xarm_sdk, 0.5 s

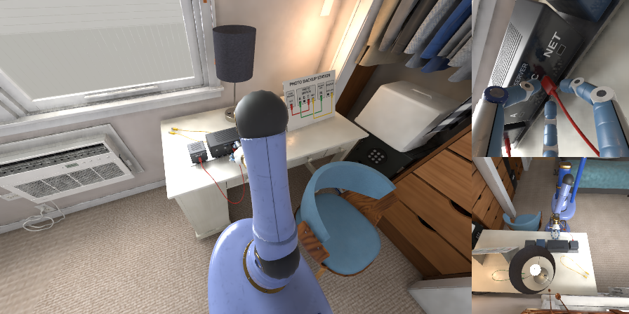R 551 -62 55, 84 4 -54, -53 -3 -84, 30, tips 0 -23 147, 20 12 147, -20 12 147. Base. Camera 14 125 656, 63 -22 -75, -33 -95 0
arm.set_servo_cartesian([550.7, -61.5, 55.3, -122.3, -0.2, -87.4])
arm.set_gripper_position(182)
arm.move_thumb(0.0, -23.3, 147.0)
arm.move_index(20.1, 11.5, 146.7)
arm.move_middle(-19.8, 11.9, 146.8)
base.move(0.0, 0.0, 0.0)

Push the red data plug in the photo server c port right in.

arm.set_servo_cartesian([542.7, -61.9, 55.0, -123.1, -0.9, -87.4])
arm.set_gripper_position(174)
arm.move_thumb(0.0, -22.1, 146.9)
arm.move_index(19.9, 11.3, 146.6)
arm.move_middle(-20.0, 12.0, 146.9)
base.move(-0.1, 0.0, 0.0)
